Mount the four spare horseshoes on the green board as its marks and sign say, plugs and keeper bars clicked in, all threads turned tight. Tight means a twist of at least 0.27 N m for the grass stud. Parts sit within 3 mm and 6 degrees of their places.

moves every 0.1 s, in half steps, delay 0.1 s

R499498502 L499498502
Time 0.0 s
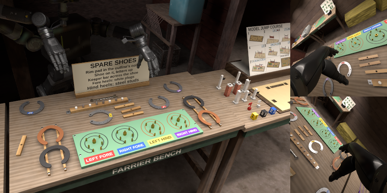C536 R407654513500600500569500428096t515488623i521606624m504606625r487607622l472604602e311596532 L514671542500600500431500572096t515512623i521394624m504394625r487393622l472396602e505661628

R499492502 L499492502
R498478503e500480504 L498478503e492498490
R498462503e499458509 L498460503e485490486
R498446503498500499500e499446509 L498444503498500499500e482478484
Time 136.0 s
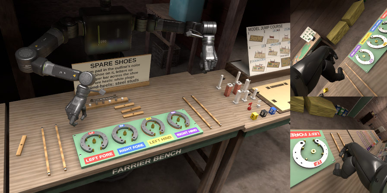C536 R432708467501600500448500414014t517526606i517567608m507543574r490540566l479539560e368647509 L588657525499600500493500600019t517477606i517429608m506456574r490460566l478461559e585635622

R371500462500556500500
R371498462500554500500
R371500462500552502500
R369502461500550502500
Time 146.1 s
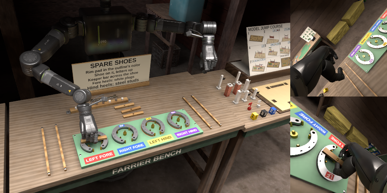C536 R454722454499600501541501409012t517527607i518564608m507544571r490541563l478539557e374652507 L588656525500600500493500600019t517477606i517429608m506456574r490460566l478461559e585635622

Rm500500503
Rr500500502
Rl501500501
hold
Rm499500501
R500498500500504500500
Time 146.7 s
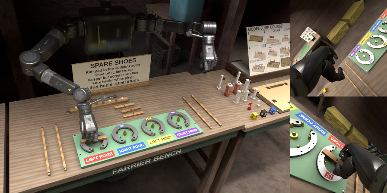C536 R454721454499600501541501409014t517527607i517567608m507544574r490541566l479539559e374651507 L588657525500600500493500600019t517477606i517429608m506456574r490460566l478461559e585636622

R500500500499514498500
R500506500499518498500
R500514502
R500518502
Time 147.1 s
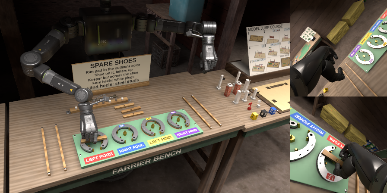C536 R454722454500600500533500406014t517526607i517567608m506544574r490541566l479539559e375652507 L588657525500600500493500600019t517477606i517429608m506456574r490460566l478461559e585636622

R498516501
R498508501
R498502501
hold
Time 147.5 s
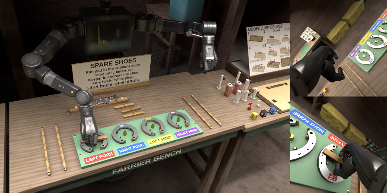C536 R454725454500600500533500406014t517526607i517567608m506544574r490541566l479539559e375654507 L588657525500600500493500600019t517477606i517429608m506456574r490460566l478461559e585636622

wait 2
Rt501505500i501495500
hold
Ri500495500
Rt500502500i500497500
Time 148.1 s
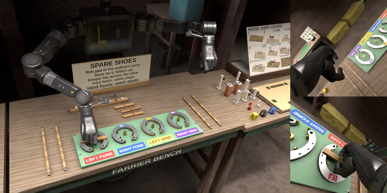C536 R454725454500600500533500406008t518530607i518563608m506544574r490541566l479539559e375654507 L588657525500600500493500600019t517477607i517429608m506456574r490460566l478461559e585636622

Rt500503497i501494497m500500499r500500499
Rt501512493i503486492m500500497r500500497l500500498
Rt502520489i504481487
Rt502516492i503484490m501500497r500500497l501500497
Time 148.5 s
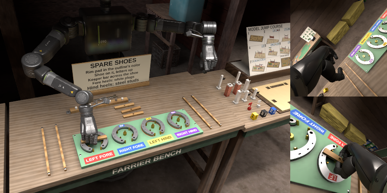C536 R454725454500600500533500406006t518532606i519561607m506543572r490541564l479539558e375654507 L588657525500600500493500600019t517477607i517429608m506456574r490460566l478461559e585636622

Rt501516493i502484492m501500497r500500497
Rt501512494i502487493m500500497l501500498
Rt500509496i500490495m500500497r499500497l500500498
Rt501506498i498493497m500500497l500500498
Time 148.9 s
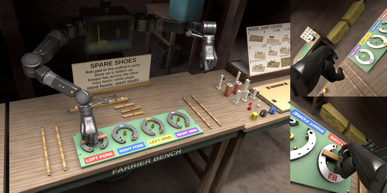C536 R454724454500600500533500406004t517533605i520559608m506544568r491540561l479539555e375654507 L588656525500600500493500600019t517477607i517429608m506456574r490460566l478461559e585635622

Rt502504499i500495498m500500497r500501497l500500498
Rt501502499i501496498m500500497l500501498
R498498500t501501499i501497499m500501498
Rt500500499i500498499m500501500r499501500
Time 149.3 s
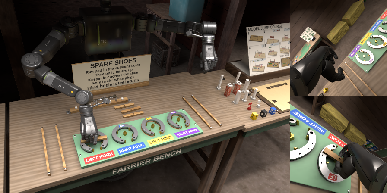C536 R454725454500600500533500406005t518532607i518560608m506544565r490541558l479540553e375654507 L588656525500600500493500600019t517477606i517429608m506456574r490460566l478461559e585636622

R500498500500490500500m500500502r499500502l500500501e499490498
R500498500500482500500t500500499i500498499m500500504r500500503l500500502
R498498500500484500500i500499499m500499504r500500503l500499503
Rm500500504r500500503l501499503
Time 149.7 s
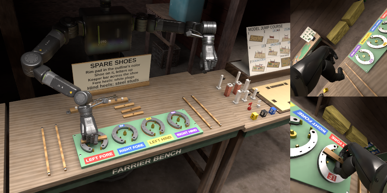C536 R454725454500600500540500408006t518531606i518561608m506544567r490541560l478540554e375653507 L588657525500600500493500600019t517477606i517429608m506456574r490460566l478461559e585636622

hold
Rt500503499i501496499m500500501
Rt500505498i501494498m500500497r500500498l500501498
Rt500502499i500497499m500500499r500500499l500500499
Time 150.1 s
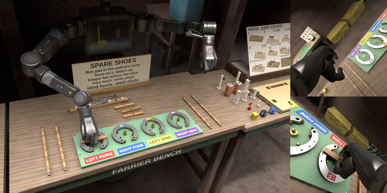C536 R454725454500600500542500409006t518531606i518560608m507544570r490541562l479539556e375652507 L588656525500600500493500600019t517477607i517429608m506456574r490460566l478461559e585636622

Rt500499500i500501500m500500501r500500501l500500501
Ri500502500r500500501l500499501
Rt500498500i500502500m500500501
Rt500497500i500503500
Rt500497500i500503500
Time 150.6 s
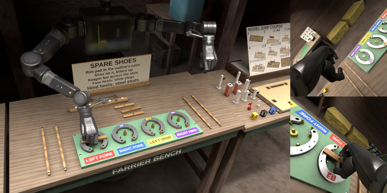C536 R454725454500600500542500409009t518529607i518562608m507544570r490541562l478539556e375652507 L588656525500600500493500600019t517477606i517429608m506456574r490460566l478461559e585636622

Rt499497500i499504500
Rt499499500m500500502r500500502l501500502
Rm500500503
Rm500500503r500500502
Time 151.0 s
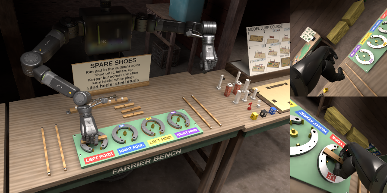C536 R454725454500600500542500409014t518526607i517567608m507544571r490541563l479539557e375652507 L588657525500600500493500600019t517477607i517429608m506456574r490460566l478461559e585636622

R500496502m500500502r500500502l500500502
R500492502
R498484501r500499501
R498476501m500500501r500499501
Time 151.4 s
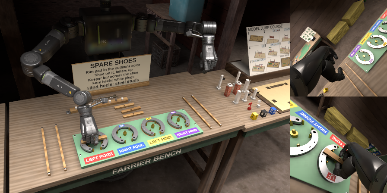C536 R454724454500600500542500409014t517527607i517567608m507543574r490541565l479539559e375652507 L588657525500600500493500600019t517477606i517429608m506456574r490460566l478461559e585636622

R498476501
hold
hold
hold
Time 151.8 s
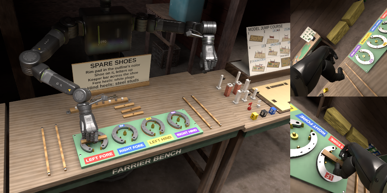C536 R454721454500600500542500409014t517527607i517567608m507543574r490540566l479539560e374651507 L588657525500600500493500600019t517477606i517429608m506456574r490460566l478461559e585636622

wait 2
Rt500505500i501494500
hold
Ri501494500
Rt500502500i500494500
Ri500494500
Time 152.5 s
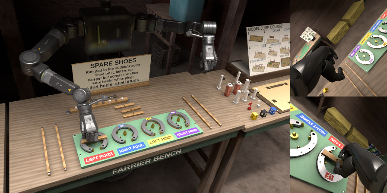C536 R454721454500600500542500409006t517531607i518561608m507543574r490540566l479539560e374651507 L588656525500600500493500600019t517477606i517429608m506456574r490460566l478461559e585636622

Rt500502500i501494500
Rt500503499i501494499
R498502501t500504499i501495499
R497512503t500504500
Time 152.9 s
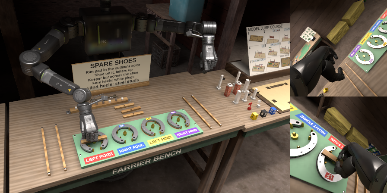C536 R454721454500600500542500409000t517534607i519554608m507543574r490540566l479539560e374651507 L588656525500600500493500600019t517477606i517429608m506456574r490460566l478461559e585636622

R497522503t500504500
R497528505t500503500
R496534507t500503500
R496540507t501501500i500499501
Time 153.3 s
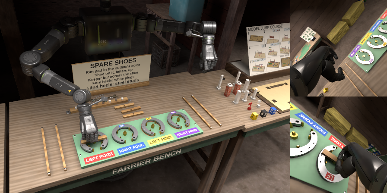C536 R454722454501600499541499409000t517537605i520550606m507543574r490540566l479539560e374652507 L588656526500600500493500600019t517477606i517429608m506456574r490460566l478461559e585636622

R496544507t501502499i500498500m500500498r500500498l500500499
Rm500500497l500501498
R496540507r500500498
R497522505t501503501m500500498r500501498l501500498
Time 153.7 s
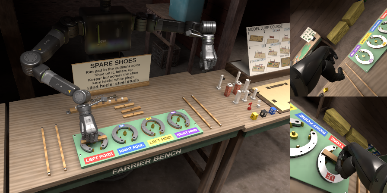C536 R454723454502600498541498409000t517537603i520550604m507544573r490540565l478539559e374653508 L588656526500600499493501600019t517477607i517429608m506456574r490460566l478461559e585636622

R497506503
R497502503
hold
hold
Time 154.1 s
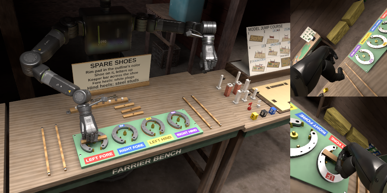C536 R454722454500600500541500409000t517537605i520550605m507544571r490541563l479539557e374652507 L588657525500600500493500600019t517477606i517429608m506456574r490460566l478461559e585636622

hold
R497498503t501501500i500500501
R498492501t501496501i499507502m500500501r500500501l500500501
R498482501t500491501i498515502m499500502r500500502l500500502e499486498
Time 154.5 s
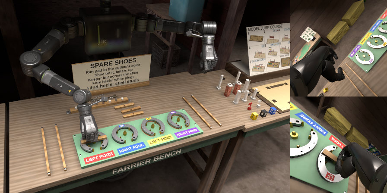C536 R454722454500600500542500409000t517538605i520550606m507544571r490541563l479539557e374652507 L588656525500600500493500600019t517477607i517429608m506456574r490460566l478461559e585636622

R498472500t500489502i498516501e497482497
R500458502m500500502r500500502l500500502e495478497
R499446504t499496500m500500502e492478498
R500420502r500499501e490468498
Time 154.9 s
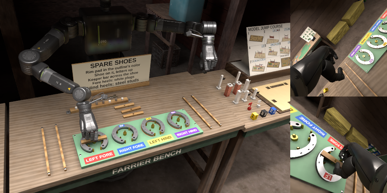C536 R454718454500600500542500409013t518527607i518566608m506543573r490541565l479539559e373649507 L588657525500600500493500600019t517477606i517429608m506456574r490460566l478461559e585636622

R498406500e486460499
R498406500e490462498
R498424501e497470497
R498452501e496478499
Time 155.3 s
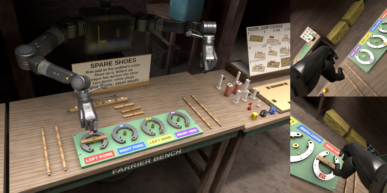C536 R454701454500600500542500409015t517526606i517568608m506543574r490540566l479539560e371642507 L588657525500600500493500600019t517477606i517429608m506456574r490460566l478461559e585635622

hold
hold
hold
hold
hold
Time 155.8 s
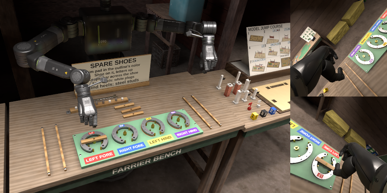C536 R454695454500600500542500409015t517526606i517568608m506543574r490540566l479539560e370639507 L588657525500600500493500600019t517477606i517429608m506456574r490460566l478461559e585635622

Rt501498504i499504506m500500504
Rt501488514i500516515m499504522
Rt500475517i501529516m499525542
Rt500469512i504531509m500549543
Rt500476503i505517502m501556526
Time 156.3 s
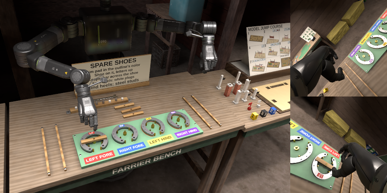C536 R454695454500600500542500409052t517507623i518593625m505556610r490540566l479539560e370639507 L588656525500600500493500600019t517477607i517429608m506456574r490460566l478461559e585635622

Rt498488499i505508499m501535507
Rt498494498m501518500
Rt498497499
R499496504t499506501i501498500m500497500
